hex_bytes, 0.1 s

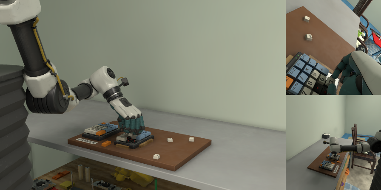R -42 431 1235, 0 100 0, 83 0 -55, 4, tips 18 31 106, 18 58 108, 6 43 72, -10 40 64, -21 40 58. Base. Camera 485, 0 22 97, 100 1 0

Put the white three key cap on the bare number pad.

7FA80480E800800800F7B800800800800800800800800800800800800800800800800800800
